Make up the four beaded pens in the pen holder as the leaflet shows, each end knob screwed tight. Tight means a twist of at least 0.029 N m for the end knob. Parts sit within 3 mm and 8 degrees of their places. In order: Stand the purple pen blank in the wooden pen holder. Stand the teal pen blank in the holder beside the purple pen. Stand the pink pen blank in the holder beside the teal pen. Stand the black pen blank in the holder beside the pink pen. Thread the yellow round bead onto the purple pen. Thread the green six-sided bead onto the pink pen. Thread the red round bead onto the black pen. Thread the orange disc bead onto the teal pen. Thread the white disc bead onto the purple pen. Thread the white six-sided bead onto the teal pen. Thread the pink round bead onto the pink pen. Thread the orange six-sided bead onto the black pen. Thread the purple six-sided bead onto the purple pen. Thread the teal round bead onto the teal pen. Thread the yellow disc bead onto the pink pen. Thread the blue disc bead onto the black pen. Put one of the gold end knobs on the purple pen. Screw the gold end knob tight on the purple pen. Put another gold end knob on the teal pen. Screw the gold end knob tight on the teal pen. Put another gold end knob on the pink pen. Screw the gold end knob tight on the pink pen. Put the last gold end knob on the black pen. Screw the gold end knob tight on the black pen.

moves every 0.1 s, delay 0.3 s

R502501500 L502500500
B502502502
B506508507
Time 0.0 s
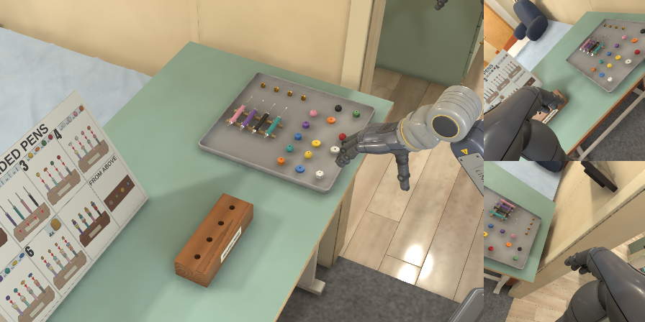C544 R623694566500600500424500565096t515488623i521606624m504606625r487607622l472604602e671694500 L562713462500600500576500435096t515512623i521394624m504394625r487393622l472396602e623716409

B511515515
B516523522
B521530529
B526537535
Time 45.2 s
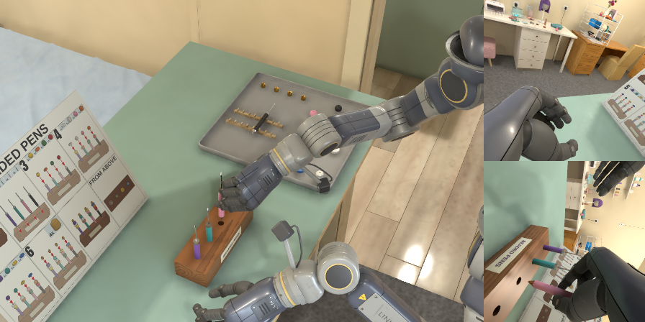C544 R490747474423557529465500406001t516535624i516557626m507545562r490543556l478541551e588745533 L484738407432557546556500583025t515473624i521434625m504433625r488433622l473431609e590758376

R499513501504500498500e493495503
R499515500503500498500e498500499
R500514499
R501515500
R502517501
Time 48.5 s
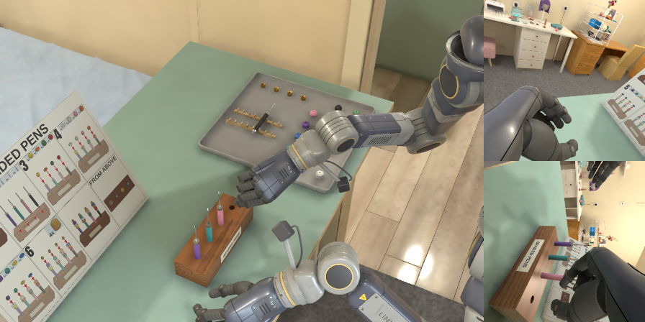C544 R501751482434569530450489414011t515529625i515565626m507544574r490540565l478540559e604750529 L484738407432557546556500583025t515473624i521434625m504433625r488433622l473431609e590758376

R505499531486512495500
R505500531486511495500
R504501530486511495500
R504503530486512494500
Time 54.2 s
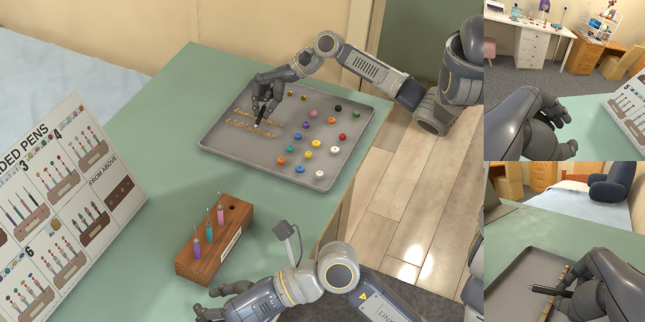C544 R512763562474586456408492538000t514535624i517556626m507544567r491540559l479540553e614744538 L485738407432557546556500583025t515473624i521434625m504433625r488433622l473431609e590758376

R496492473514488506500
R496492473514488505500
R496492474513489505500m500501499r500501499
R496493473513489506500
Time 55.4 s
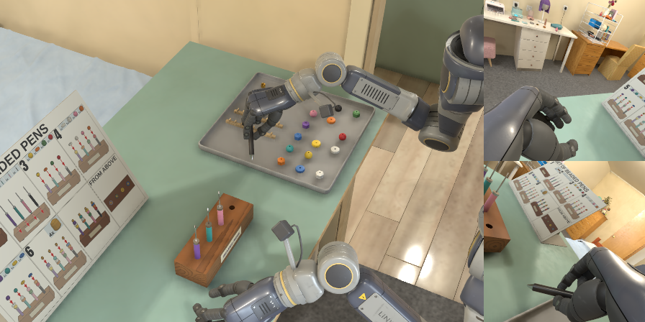C544 R505753529463593500411464473001t515535624i516556626m507545563r490542556l478541551e615749530 L484738407432557546556500583025t515473624i521434625m504433625r488433622l473431609e590758376

R497494475513489505500
R497495475513489505500
R497496475514489506500
R497497474514488506500
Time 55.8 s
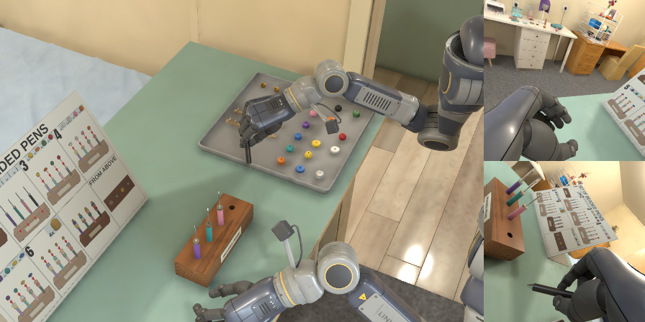C544 R502749519454588513421465450001t515535624i516556626m507545563r490542556l478541551e614749530 L484738407432557546556500583025t515473624i521434625m504433625r488433622l473431609e590758376

R497498474514488506500e490494510
R497499473514489506500e489494509
R497500472514489505500e487495506
R496501473514489505500e486496505
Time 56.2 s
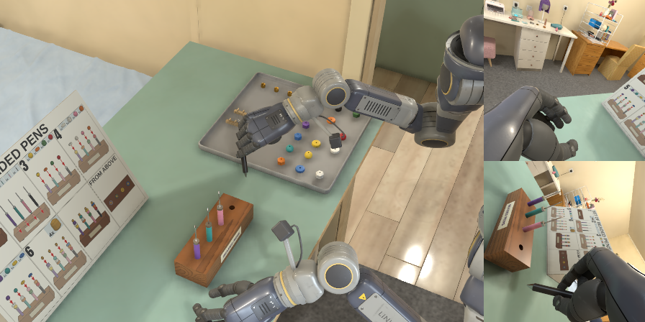C544 R500747508444580522433472431001t515535624i516556626m507545563r490542556l478541551e611748532 L484738407432557546556500583025t515473624i521434625m504433625r488433622l473431609e590758376

R497502473513489506500t504515495r500501500
R497503474513488506500
R497503476513489505500
R498502481511492504500
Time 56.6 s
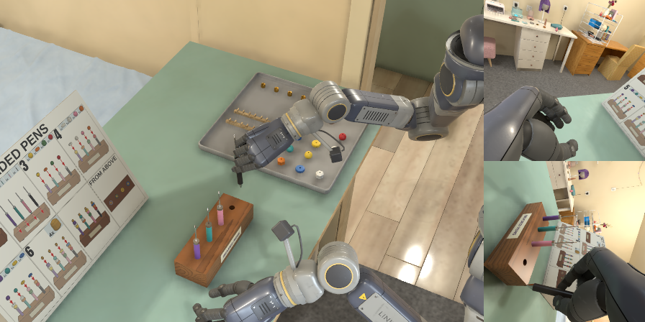C544 R498746497434570528448484416001t515535624i516556626m507545563r490542556l478541551e606746535 L484738407432557546556500583025t515473624i521434625m504433625r488433622l473431609e590758376

R499502486507494503500
R500501493503497502500
R501500498501499501500
hold
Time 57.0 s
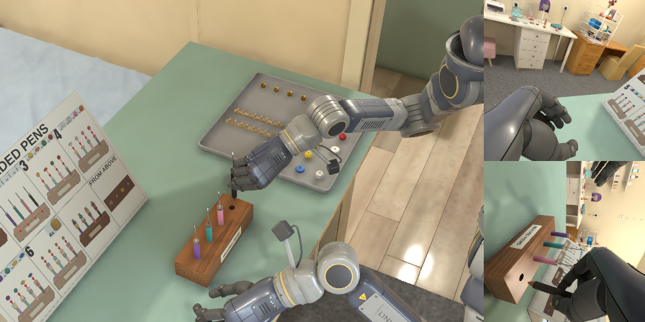C544 R495747487425559529462498407001t517535624i516556626m507545563r490543556l478541551e600745537 L484738407432557546556500583025t515473624i521434625m504433625r488433622l473431609e590758376

hold
hold
hold
R501501501
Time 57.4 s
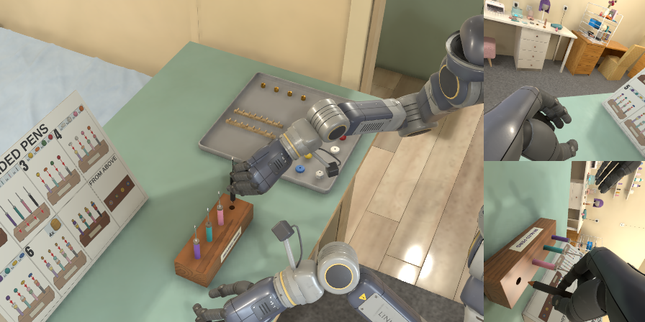C544 R495746485423557529465500406001t517535624i516556626m507545563r490543556l478541551e599744537 L484738407432557546556500583025t515473624i521434625m504433625r488433622l473431609e590758376

hold
R501501501
Rt501515495
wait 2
R500507499502500499500
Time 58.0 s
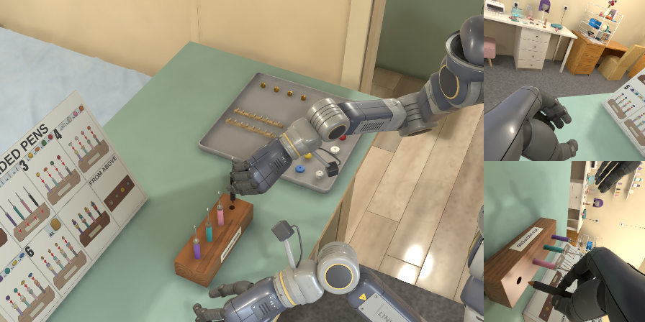C544 R495747485423557528465500406001t517535624i516556626m507545563r490543556l478541551e600744537 L484738407432557546556500583025t515473624i521434625m504433625r488433622l473431609e590758376

R499514499503500499500
R500516499
R501515499501500500500
R501515499
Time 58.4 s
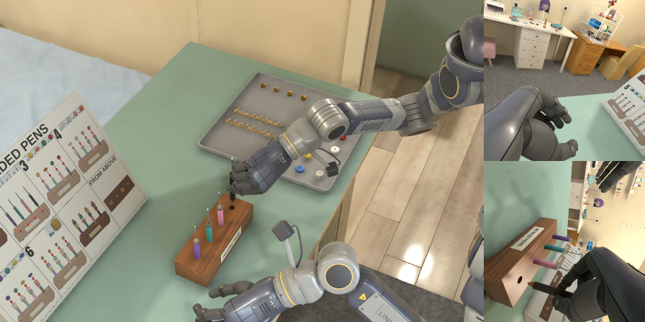C544 R495748485424557529465501406001t516535624i516556626m507545563r490543556l478541551e599744537 L485738407432557546556500583025t515473624i521434625m504433625r488433622l473431609e590758376

R501516500
R501517500
R501516500
R501510500
